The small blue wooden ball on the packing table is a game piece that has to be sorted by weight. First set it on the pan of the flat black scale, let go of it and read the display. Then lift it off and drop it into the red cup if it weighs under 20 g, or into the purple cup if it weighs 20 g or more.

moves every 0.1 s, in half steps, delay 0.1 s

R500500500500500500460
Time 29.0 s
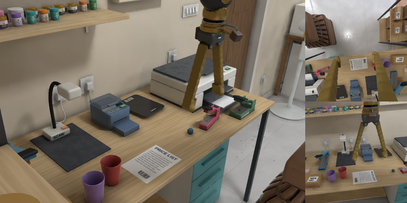C526 R544606471500600500431500428140

R495506507501494502460
R486516521502486504460
R477524533504478507500
R472530540506472511460
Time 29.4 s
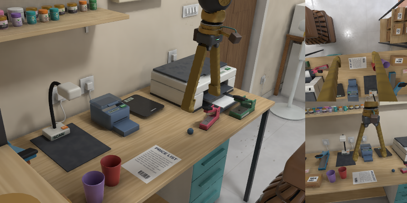C526 R541609475497600501439499421131

R470530541507468510460
R473530542510466510460
R475528541510466510460
R478528539510468510460
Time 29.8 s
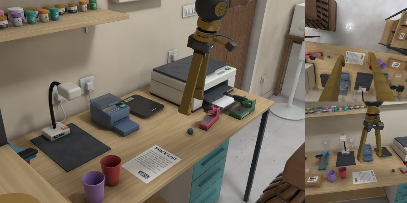C526 R535616485490599505461501408096

R481526536512468509462
R483524536514466508500
R483524536514468508500
R485524535514468508500
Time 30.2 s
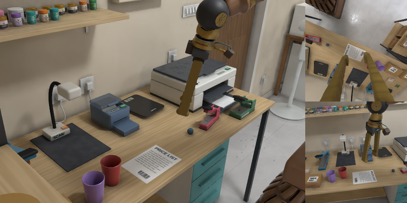C526 R530622493482598511485508401060

R488522536515468508500
R490524535517468507500
R490522535517468507500
R492522536516468505500
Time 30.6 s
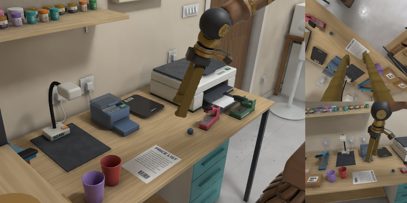C526 R528628501474595516509519402058

R494522535517470502500
R496522534519470501500
R496522534520468503500
R499520535519470501500
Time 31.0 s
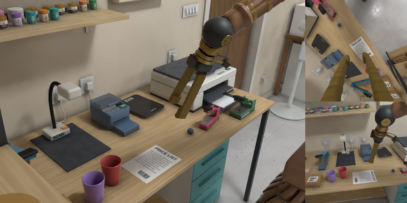C526 R526633508467592522532532411058

R501520536518470499500
R500520534521470500500
R503522535521470497500
R505520534521472497500
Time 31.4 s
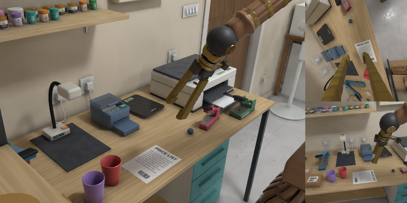C526 R526637515463589526549543424058

R507520535521472497500
R507518535520470496500
R509518534519472494500
R512518534521472493500
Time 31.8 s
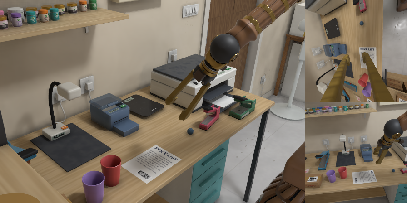C526 R528642524459586531568551447058

R512518534520472491500
R515518535519472489500
R516518534519472489500
R518518533518472488500
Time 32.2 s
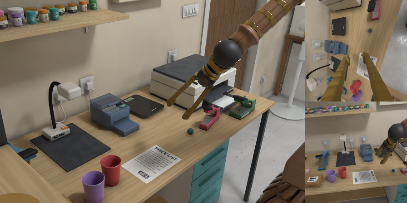C526 R531647532458584535581552472058

R519518535517472486500
R519518535517472486500
R521518534517472486500
R523518533516472484500
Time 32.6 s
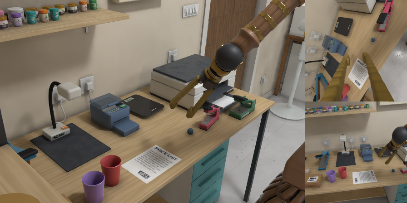C526 R536651539459584536589545498058

R524518535516472484500
R522520536516474484500
R522524536516474484500
R522524536516472484500
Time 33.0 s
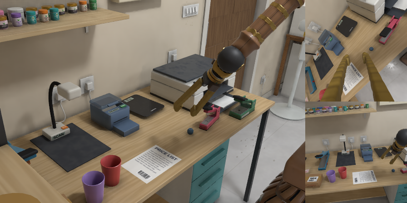C526 R541656547461584538592533522058

R522526536516472484500
R525530537516472484500
R525532537516472484500
R525536537514474483500
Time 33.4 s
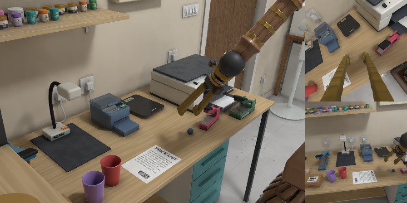C526 R546662555462584540587517546058

R522544536514474483500
R522554536515472482500
R517560527513478486500
R512564518508488493500
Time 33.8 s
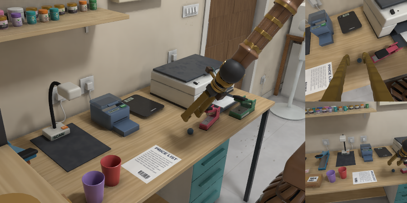C526 R550674563465584541578502563058

R506554511
R502540504502498499500
R502524499
hold
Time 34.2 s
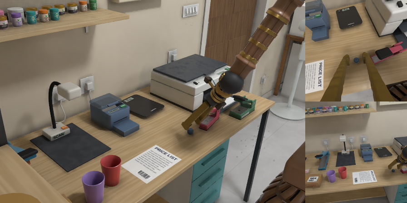C526 R551683564464584542576500565058

hold
hold
hold
R498510501
R495520503
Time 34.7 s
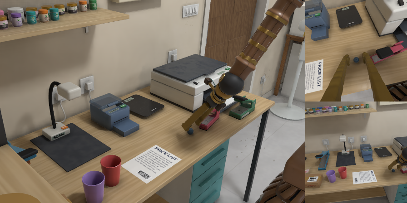C526 R551684564464584542576500565058

R495524503
R496526505500500500486
R497522504
R498514501
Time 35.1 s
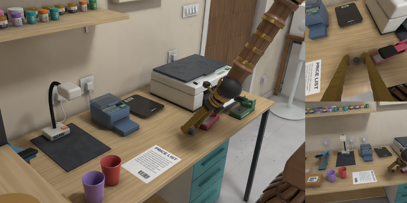C526 R550690565465584542576500565058

hold
hold
R500500500
R500500500500500500460
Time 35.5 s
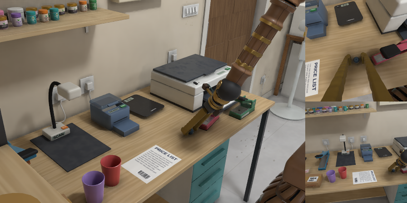C526 R550691565464584542576500565044

R500500500500500500460
R500500500500500500460
hold
hold
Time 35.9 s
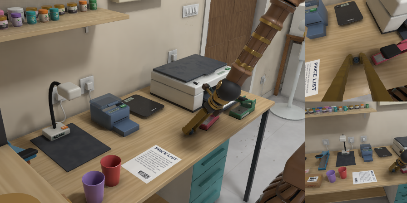C526 R550691565464584542576500565028

hold
hold
hold
R500488500
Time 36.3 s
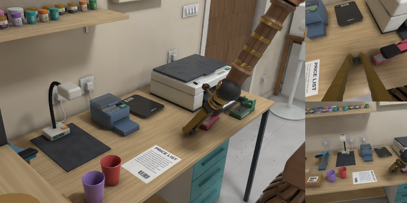C526 R550691565464584542576500565027

R500468500
R500456500
R500454500
R501466502
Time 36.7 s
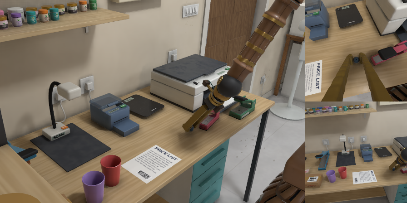C526 R550684565464584542576500565027

hold
R500498500
hold
hold
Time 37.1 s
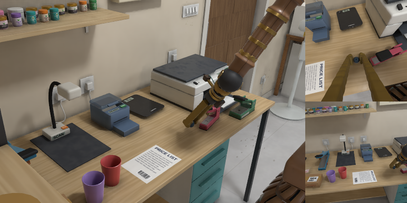C526 R550681565464584542576500565027

R488492511
R474484528
R455478547499498498500
R439478563502496499500
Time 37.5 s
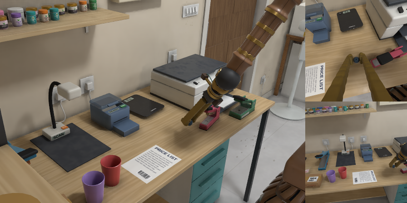C526 R546679569465584541576500565027

R430482572503496501500
R427486576504494503500
R426490577502492504500
R424494578503492505500
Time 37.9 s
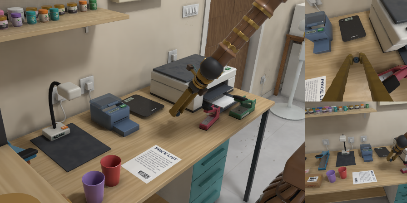C526 R530675585464584540573499568027

R424494578503492505500
R424498578503492505500
R424500578503494505500
R424504578503494505500
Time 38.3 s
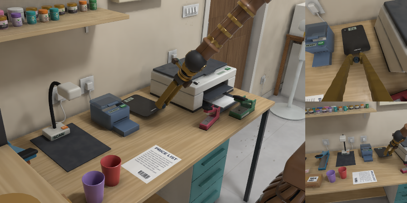C526 R513675602460583538569500572027

R426508572503494505500
R434514568503494505500
R443518558505496504500
R452526546505496504500
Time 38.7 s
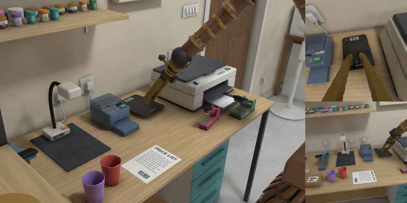C526 R498678618457582537566500575027

R467530532
R479532520
R490526510
R497518504
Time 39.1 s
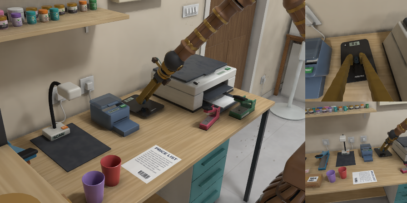C526 R491685625456581538565500576027

R500508500
hold
hold
R500500500499500498518
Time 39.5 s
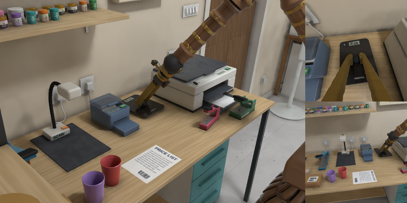C526 R491686625455581538565500576027

hold
hold
hold
hold
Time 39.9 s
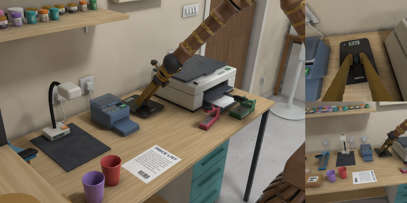C526 R491686625456581538565500576038

hold
R501490497500500500512
R506474494
R508466493
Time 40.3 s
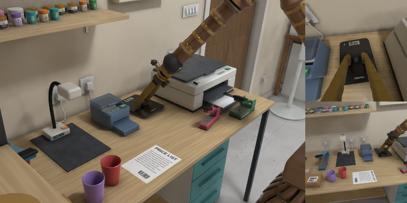C526 R491685624456581538565500576053

R508466493
R506478494
R502490499
R500496500
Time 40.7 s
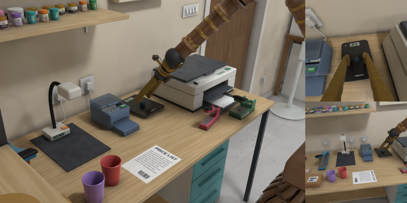C526 R493679623456581538565500576057

R500498500
hold
R498506501
R497516504
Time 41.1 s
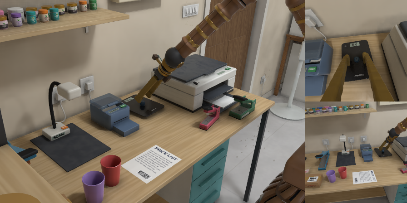C526 R493679623456581538565500576057

R496524505
R494526506
R494524506501500502486
R496518505
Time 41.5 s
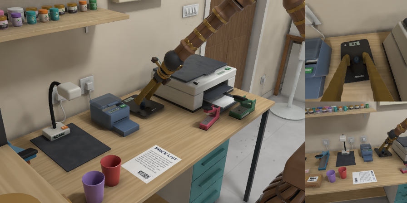C526 R492684624456581538565500576057

R496510502500500500500
R498504501
hold
hold
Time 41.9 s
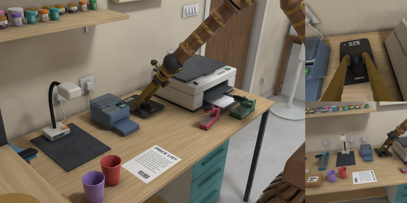C526 R491686625456581538565500576048

R500500500500500500460
R500500500500500500460
R500500500500500500461
hold
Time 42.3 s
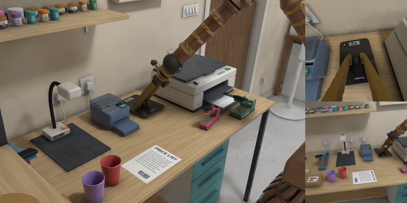C526 R491686625456581538565500576029

hold
hold
hold
hold
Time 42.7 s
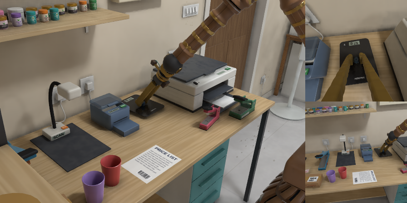C526 R491686625456581538565500576027

R500488500
R502468499
R502456499
R500454500
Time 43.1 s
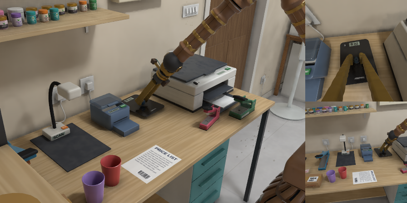C526 R491682625456581538565500576027

R498466501
R500484500
hold
hold
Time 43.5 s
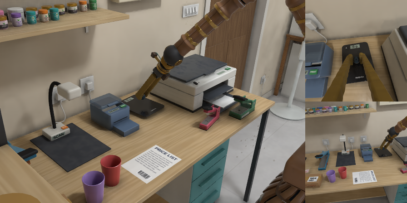C526 R491676625456581538565500576027

R507486487
R513472470498498501500
R521458450500496500500
R524450432500492500500
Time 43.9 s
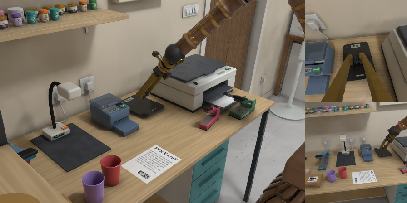C526 R493672620455581537564501577027

R521446418500488500500
R515452406499486498500
R506462399497486499500
R496468397497484499500
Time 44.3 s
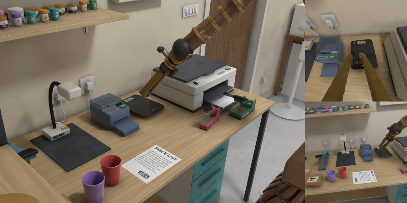C526 R497661601451580534557500582027

R488476395497482499500
R483480393498482501500
R478488393498482501500
R474494394500482500500
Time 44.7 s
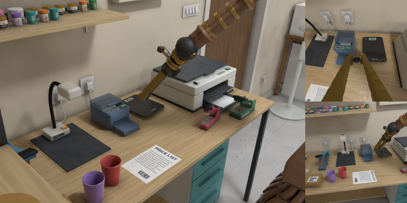C526 R494656578448581528547500588027

R471496393500480500500
R469498394498480501500
R468500395498480501500
R469500396500480500500
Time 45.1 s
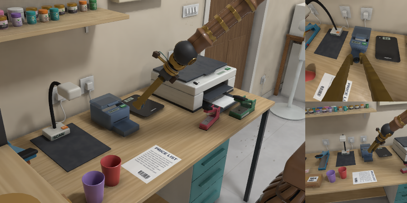C526 R488655554445580521534499594027

R470500395500480500500
R468500395498482501500
R468500395498482501500
R468500395498482501500
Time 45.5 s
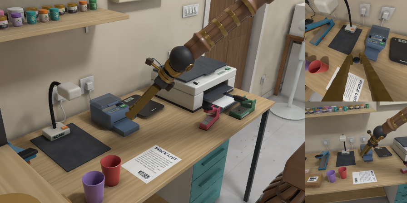C526 R481655530443581515521498598027

R470502395498482501500
R469500396499482503500
R469502396499484503500
R469506396498486501500
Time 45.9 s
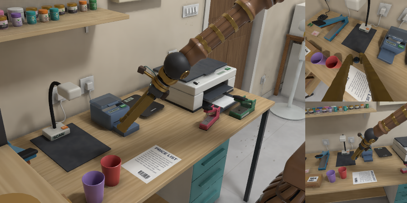C526 R474655507441580508509497600027

R469510396496488502500
R473518401496488502500
R477526417496492502500
R483530434494496501500
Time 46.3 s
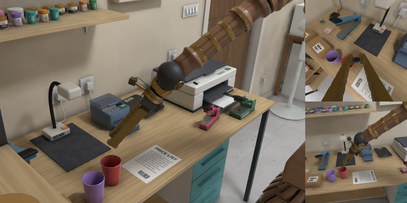C526 R467659485440580502501498600027

R489532463
R495526482
R499516494
hold
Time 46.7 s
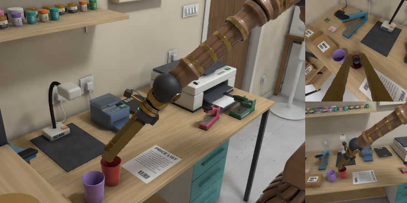C526 R465665477440580500500500600027

hold
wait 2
R500498500500500500523
hold
hold
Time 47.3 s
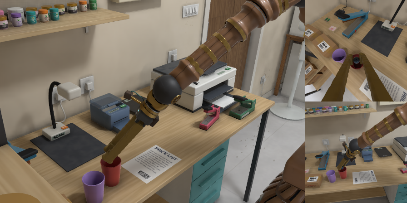C526 R465665477440580500500500600027

hold
hold
hold
hold
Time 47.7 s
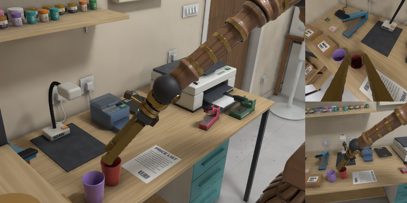C526 R465665477440580500500500600050

hold
R503490501500500500540
R507472501
R513446502
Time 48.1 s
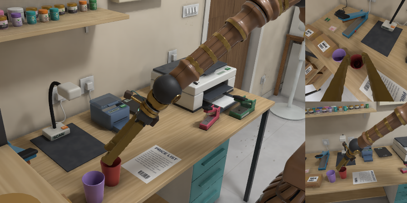C526 R466664477440580500500500600050

R518422504
R520414503
R520420503
R515436503
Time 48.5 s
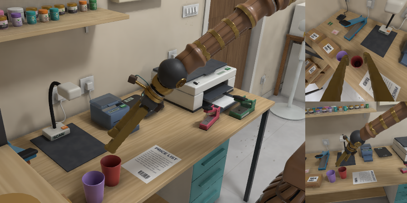C526 R469647478440580499500500600075

R511454503
R505474502
R503490501
R500498500
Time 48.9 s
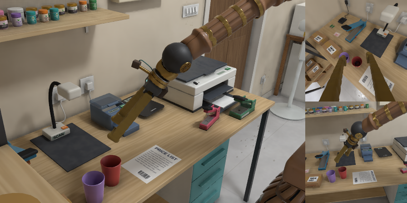C526 R471639478440580500500500600090

hold
hold
hold
hold
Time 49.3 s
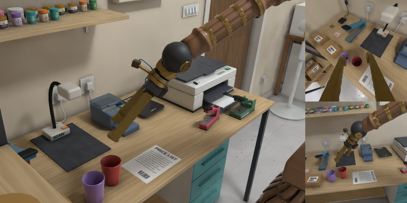C526 R471638478440580500500500600090

hold
hold
hold
hold
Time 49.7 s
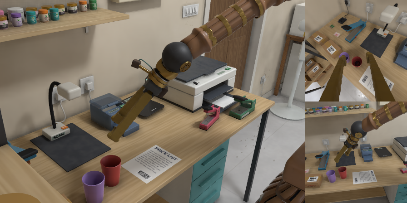C526 R471638478440580500500500600090

done
